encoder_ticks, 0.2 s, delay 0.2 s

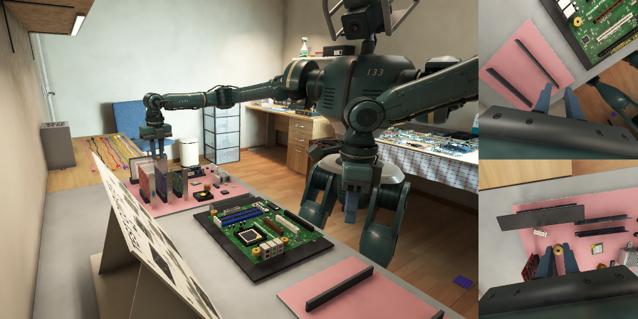R joints 50 71 -45 64 -104 91 89, 438 -598 124, 0 -1 -100, -98 19 0, 19. L joints 111 33 -123 102 -75 67 -7, 455 151 158, -1 1 -100, -93 -37 1, 26. Torso joints 418. Base. Camera 1000 319 443, -71 -63 -31, -66 75 1
2621,2854,1540,2779,860,3083,3066,19,3313,2421,651,3207,1191,2815,1966,26,418,0,0,2048

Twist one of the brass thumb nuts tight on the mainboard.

2585,2903,1531,2934,905,3078,2833,13,3220,2223,660,2967,1235,2788,2167,26,418,0,0,2048
